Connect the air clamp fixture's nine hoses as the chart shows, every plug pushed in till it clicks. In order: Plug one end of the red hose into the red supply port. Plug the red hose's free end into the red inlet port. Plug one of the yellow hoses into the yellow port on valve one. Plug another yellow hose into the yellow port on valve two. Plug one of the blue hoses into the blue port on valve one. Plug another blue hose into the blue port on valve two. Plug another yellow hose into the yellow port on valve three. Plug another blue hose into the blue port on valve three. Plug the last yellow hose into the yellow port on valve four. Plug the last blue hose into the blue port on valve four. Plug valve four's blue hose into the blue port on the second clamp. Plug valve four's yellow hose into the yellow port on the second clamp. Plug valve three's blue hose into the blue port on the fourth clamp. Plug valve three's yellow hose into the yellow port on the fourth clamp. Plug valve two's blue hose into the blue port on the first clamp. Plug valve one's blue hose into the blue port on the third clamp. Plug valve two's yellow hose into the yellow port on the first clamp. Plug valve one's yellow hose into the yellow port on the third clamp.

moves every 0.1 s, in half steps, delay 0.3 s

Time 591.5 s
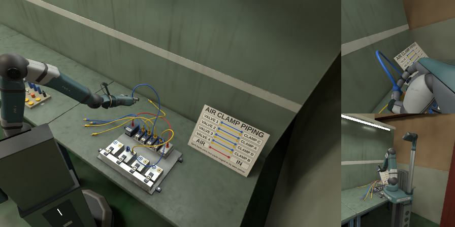C544 R465703483528550582595495470002t518534606i520556607m507546562e370618414

B438500500
B440500500
B445500500
B453500500
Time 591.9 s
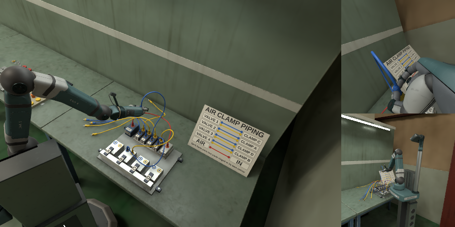C544 R481703461528550582595495470002t518534606i520556607m507546562e385618394

B464500500
B476500500
B489500500
hold
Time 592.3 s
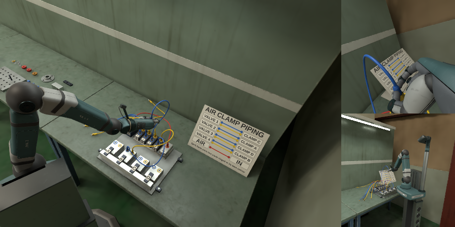C544 R496703442528550582595495470002t518534606i520556607m507546562e400618375

hold
B500500500
R495504491
R481516479500502500500
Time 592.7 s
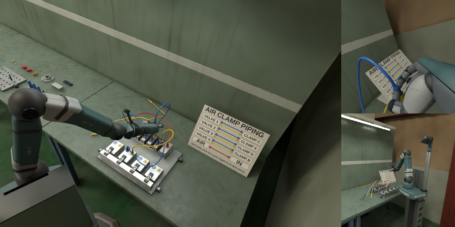C544 R499703437528550582595495470002t518534606i520556607m507546562e403618369

R468532465
R467552454497504499500
R478572453496504500500
R497588463492504502500t501509496i501490493
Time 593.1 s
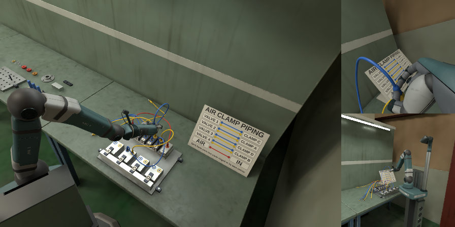C544 R497705435528550582595495470002t518534606i520556607m507546562e403618369

R514596476490504503500
R525596483490504503500t501511495i502488492
R529594486490502503500t501513493i503486490
R525592488492502502500t502515492i504484489
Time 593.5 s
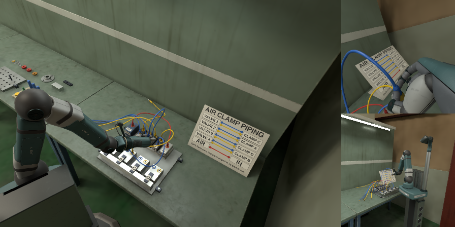C544 R492717426531552579594494467002t518534606i520557607m507546562e409620371

R520588491495502503500t502517491i504483487
R514584492497502502500t502519489i504481485
R509578492497502502500t502518490i504482486
R508574493t501514493i503485490
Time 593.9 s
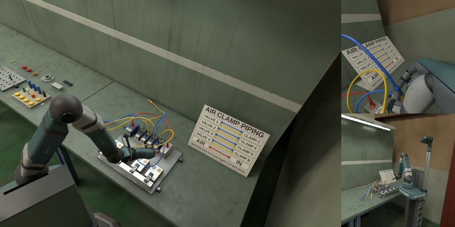C544 R498741423531559574594494466002t518534606i519556607m507546562e428631379

R505566497t501512494i503487491
R503554498t501509496i502490493m500500499
R501536497t501508497i502491494
R499516498m500499500
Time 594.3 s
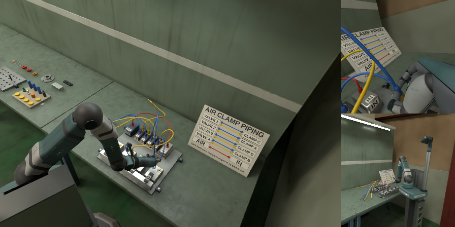C544 R501759421531561573594495465002t518534606i519556607m507546562e441644384

Rt501510495i499490495
hold
hold
hold
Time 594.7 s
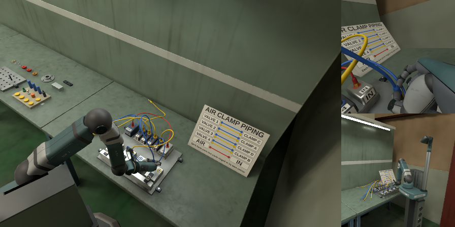C544 R501767421531561573593495465002t518534606i521556607m507546562e447651387

hold
R502498499
hold
hold
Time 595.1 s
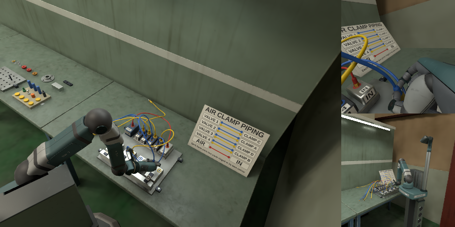C544 R501767421531561573593495465001t517534606i518557608m507545562e447651386

hold
hold
hold
hold
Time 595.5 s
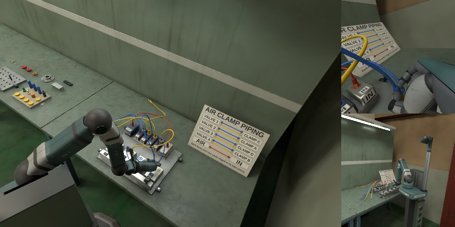C544 R501767421531561573593495465001t517534606i518557608m507545562e447651386

R502508499504502500500
R503514498512506500500
R504518500515508503500
R504516500515508503500
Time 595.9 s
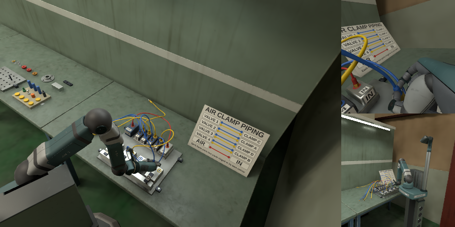C544 R501767421531561573593495465001t517534606i518556608m507545562e447651386

R502514499510504501500
R502512499504502500500
R502512499
R502508499
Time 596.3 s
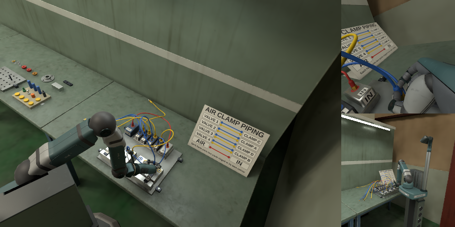C544 R502770421534554577591500459001t517534606i518557608m507545562e450656388

R499506498
Rt502513494i503488493
Rt502515493i503486491
Rt502517491i504484489
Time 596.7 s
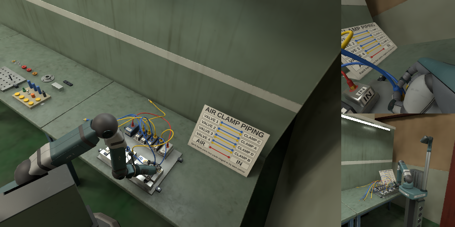C544 R502772421535552578591500459001t518534606i518557608m507545562e451659388

Ri504483489
Rt501515492i503485491
R500504500498500501500t501512494i503488493
R498506497493498504500t501510495i502490494
R494506494488496507500t501509496i502491495
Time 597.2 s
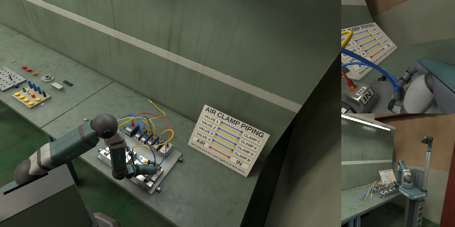C544 R502772421535552578591500459001t518535606i518557608m507545562e451659388

R494508494486496508500t500508497i502492496
R496508493488496507500t500507497i502493496
Rt500506497i501493496
hold
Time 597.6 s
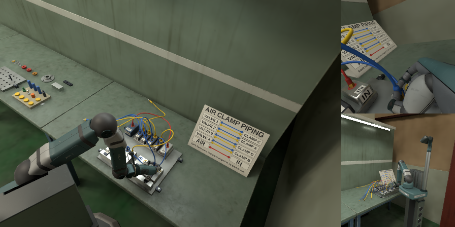C544 R502772421533557576592500460001t518534606i518557608m507545562e451657388

Rt500506498i500494497
hold
Rt500505498
hold
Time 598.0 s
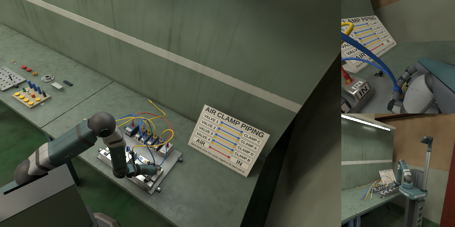C544 R502773420530561573592501461002t518534606i519557608m507545562e450656387

R497506499499500498500t501511495i502489494m500500502
R497510499502500496500t502518490i504483488
R497512499499498491500t502521487i504480485
R497516499496496486500
R497518499494494485500m500500499
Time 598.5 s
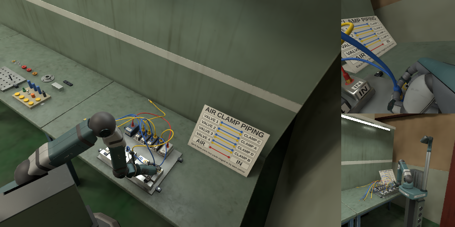C544 R502773420530561573592500462002t518534606i519557609m507545562e450656387

R497520499491494484500i504480486
R497522499492494486500t500521488
R497522499494496490500
R497522499497498495500
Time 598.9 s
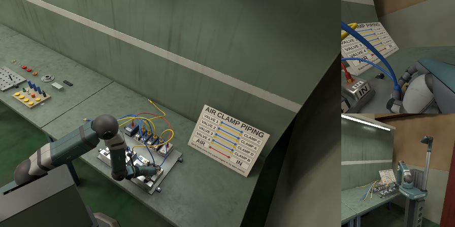C544 R502774420534559573593492463001t520534606i519557608m507545564e452661388

hold
R495520499
hold
hold
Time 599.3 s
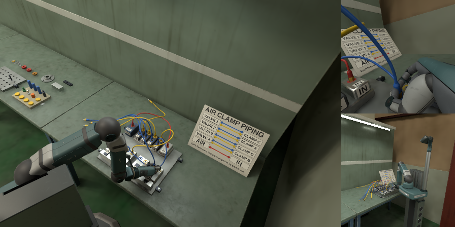C544 R502775420538558572592480467000t523536605i519557607m507545563e454664389

R496524500
R496526500
R495526499
hold
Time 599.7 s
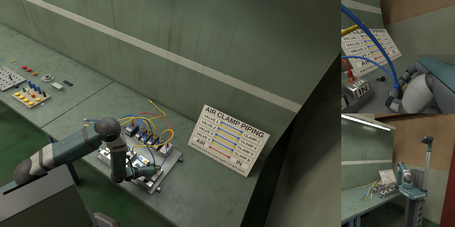C544 R502775420538558572592480467000t523536606i519557607m507545563e454665389

hold
R495514499
R495504499
R496502500
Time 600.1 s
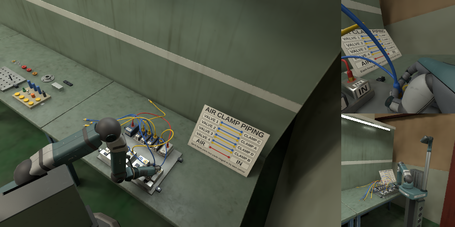C544 R502775420538558572592480467000t524536605i519557607m507545563e454665389

hold
hold
hold
R500500500500500500500
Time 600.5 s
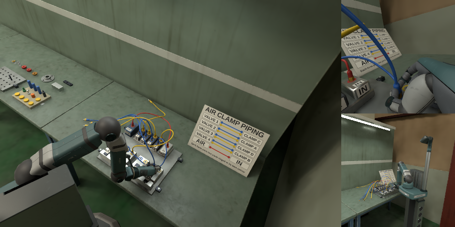C544 R502775419538559572592480467000t523536606i519557608m507545563e454664388

hold
hold
hold
R500500500
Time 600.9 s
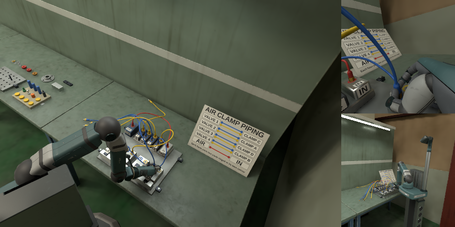C544 R502774420538559572592480467000t523536606i519557608m507545563e454663388

hold
hold
hold
hold
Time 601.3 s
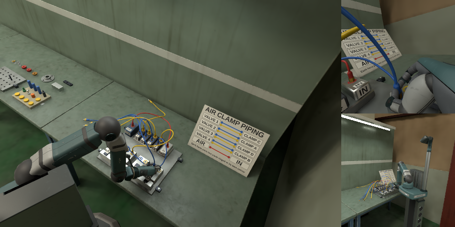C544 R502774420538558572592480467000t522536606i519556608m507545563e454663388

R500500500
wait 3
Rt499514492i503486492
Rt500503498i501496498
Rt500498500i500501500
Rt500496501i500503500
Rt499494500i499508499m500500501
Rt496491500i498511499m500499505
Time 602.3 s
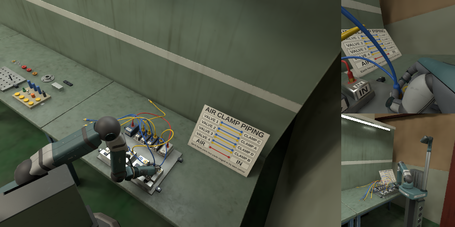C544 R502774420538559572592480467001t522535606i518557608m507545563e454663388

Rt495491500i499508500m500498507
Rt496496500m500499507
Rt498501500m499500506
Rm499501504
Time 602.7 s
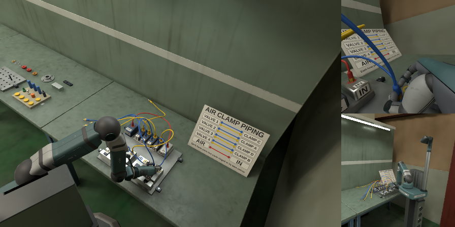C544 R502774420538559572592480467011t521528606i518564607m507544564e454663388

hold
Rm500500502
hold
hold
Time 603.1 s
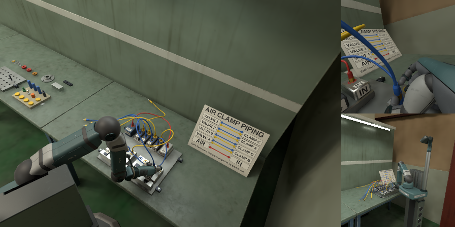C544 R502774420538559572592480467015t517525607i517568608m506543573e454663388

R497502499501502506500
R495504499503502512500
R496500500502502515500
R498496501502504515500
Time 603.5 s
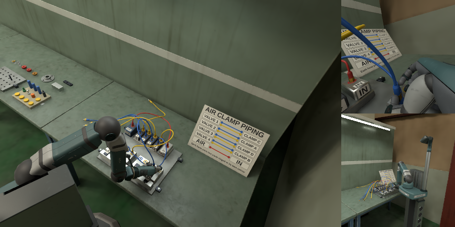C544 R502774420538559572592480467015t517526606i517568608m506543574e454663388

R498496501503504512500
R498496501502502511500
hold
hold
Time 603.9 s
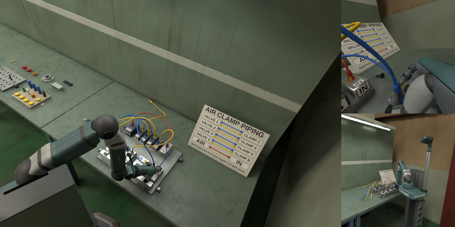C544 R501774420533561572593491465015t517526606i517568608m506543574e452659388

hold
Rt500505500i500495500
hold
Rt500504500i500495500
Rt500502500i501495500
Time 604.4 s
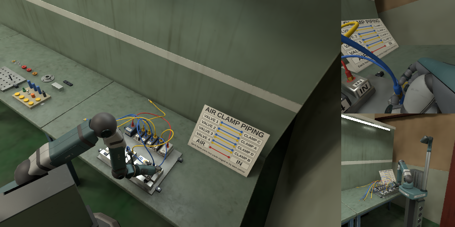C544 R501774420531562572593495464015t517526606i517568608m506543574e451657387

Ri501495500
Rt500502500i501495500
Rt500503500i500495500
Rt500503500i500499500
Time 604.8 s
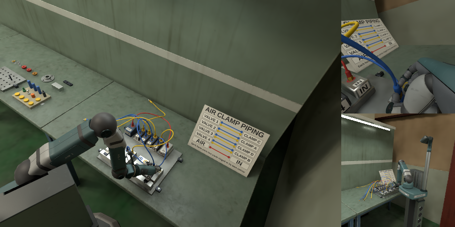C544 R501774420531562572593495464007t517531607i518563608m506543574e451657387

hold
Rt501501498i501497498m500500499
Rt501503497i501493496m500500497
hold
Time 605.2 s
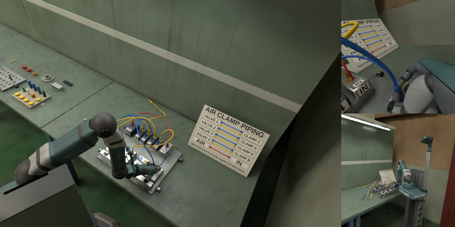C544 R501774420531562572593495464003t517533607i518559609m506543574e451657387

R499500498t500503499i500496499m500500497
Rm500500497
Rt500502499m500500497
Rt501503499i501495498m500500497
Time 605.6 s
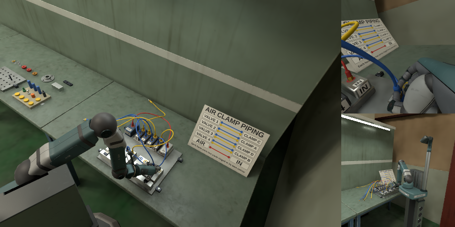C544 R501774420531562572593495464002t518533606i518558608m506543572e451657387

Rt501503498i501495497m500500497
Rt500504498i501494497m500500497
R500502500502502503500t501509495i502490494m500500497
R500502500502504511500t502515492i504484490m500501498
R502504499500504516500t502519488i504481486m500501498
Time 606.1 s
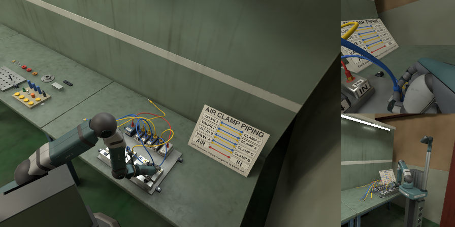C544 R501774420531562572593495464002t518534606i518558608m506543568e451657387

R502504499501506518500
R502506499500504512500t503520488i505480486m500501499
R502510499497498499500m500501499
R500512500494494490500
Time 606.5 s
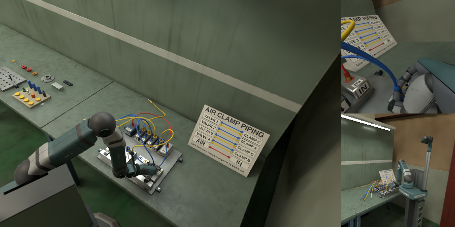C544 R501774420529563572593500462002t517534606i518558608m506544565e450655387

R498516501492492482500
R498520501491490480500
R498522501493492483500
R498522501495496487500
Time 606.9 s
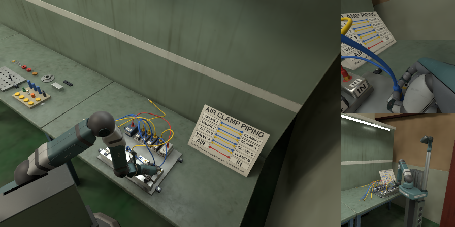C544 R502774419528565571593501463002t519534606i518557608m506545563e450655386

R498522501i504481489
hold
hold
hold
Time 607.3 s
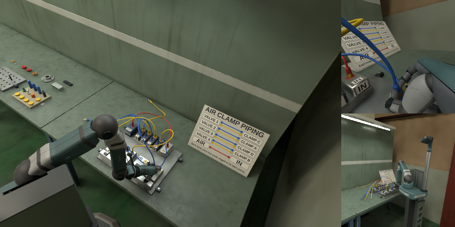C544 R502775419533564569594486468002t523534606i519556606m506545563e452660388

R496524500
R496526500
hold
hold
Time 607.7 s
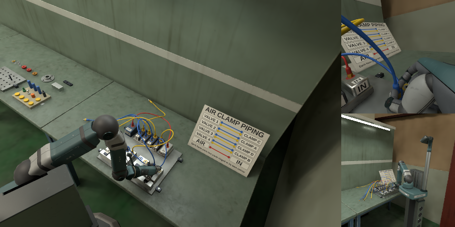C544 R502775419534564569594485468002t523534606i519556606m506545563e452661388

R497524502499500503500
hold
hold
R496512500
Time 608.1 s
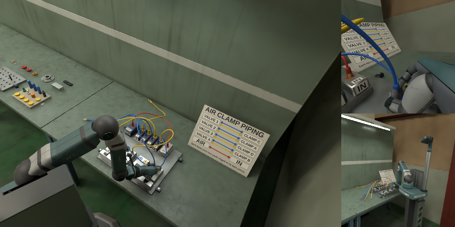C544 R502775419534564569594485468002t524534606i519556606m506545563e453661388

R496502500
R498500501
hold
R498502501500500500500
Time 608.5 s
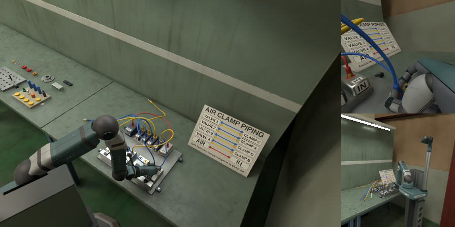C544 R502775419533564569594485468002t523534606i519556606m506545563e452660388

hold
R500500500
hold
hold
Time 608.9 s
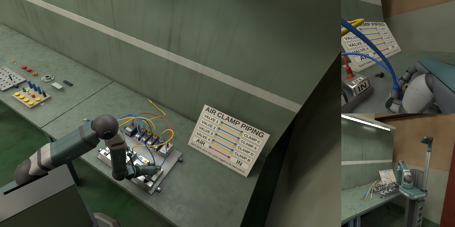C544 R502775419533564569594486469002t522534607i519556607m506545563e452660387

hold
Rt499518489i504484489
Rt499508496i501493496
Rt500499500i500501500
Rt500497500i500503500
Rt500495501i499505500
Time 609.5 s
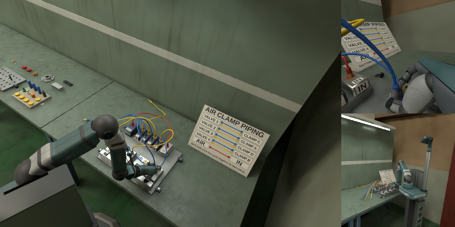C544 R502775419533564569594486468002t522534607i519556608m506545563e452660387

Rt497491500i498512500m500499504
Rt496490501i499510500m500500506
Rt496496499i499506500m500500506
Rt498501499m500500506
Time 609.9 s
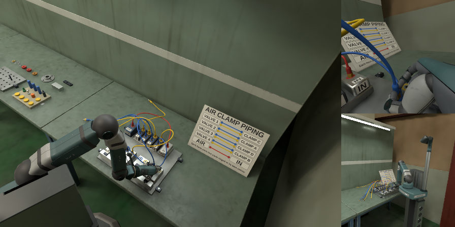C544 R502775419533564569594486468008t522530607i518560607m506545563e452660387

Rm500499505
Rt499502500m500499504
hold
hold
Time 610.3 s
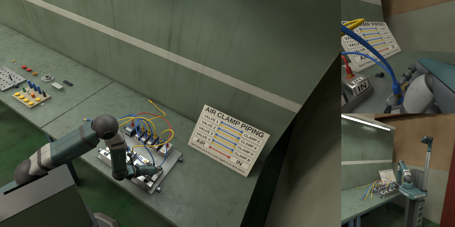C544 R502775419533564569594486468017t518524607i517568607m506545570e452660387

hold
R498496501505502504500
R496494500509504508500
R494492501509506508500
R497492502507504508500
R499494503505502504500
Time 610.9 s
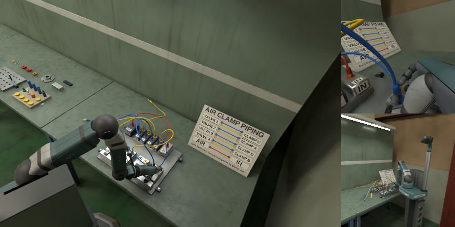C544 R502775419533564570594487468015t517526607i517568607m506544574e452659387

hold
hold
Rt500504500i500495501
hold
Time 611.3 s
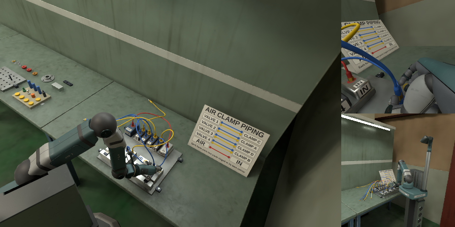C544 R501773420532561572593494464015t517526607i517568607m506544574e450657387

Rt500504500i500495500
Ri501494500
Rt500502500i501494500
Rt500502500i501494500
Rt500503500i500494500
